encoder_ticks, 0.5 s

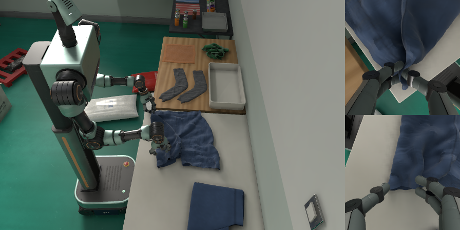R joints 2 -3 102 7 -101 -22, 441 -189 101, 5 16 -99, 92 38 11, 44, tips 0 -31 146, 12 30 147, -12 30 147. L joints -19 0 107 14 -72 42, 376 183 30, 28 -23 -93, -71 -71 -4, 0, tips 0 6 145, 12 -5 148, -12 -7 144. Torso joints 832. Base. Camera 468 -1025 1336, 3 67 -74, 100 -3 1
2076,2019,3209,2122,897,1803,44,0,-31,146,12,30,147,-12,30,147,1836,2045,3266,2202,1225,2527,0,0,6,145,12,-5,148,-12,-7,144,832,0,0,2048

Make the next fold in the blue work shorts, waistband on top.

2171,1984,3092,2087,907,1955,44,0,-31,146,12,30,147,-12,30,147,1835,2045,3266,2203,1225,2527,0,0,-23,126,12,22,131,-12,10,135,832,0,0,2048
